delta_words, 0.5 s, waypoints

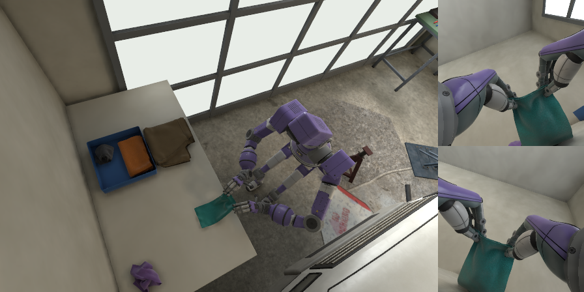R 255 1368 419, -68 13 -72, -12 -99 -7, 0, tips 15 38 126, 22 51 126, 3 50 127, -13 47 122. L 295 1369 343, -97 13 -18, 12 99 6, 0, tips 17 -42 125, 26 -51 126, 5 -50 126, -13 -47 122. Base. Camera 1469, 13 87 47, 99 -15 0

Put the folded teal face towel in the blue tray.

R left 41 up 156 near 33 tipaway 17 ccw 7 tipright 28t503531486i497483493m502489494r500500500 L left 31 up 156 near 27 tipaway 18 ccw 7 tipright 28 open 1t501471487i493517492m500508495r500500500 B500500500
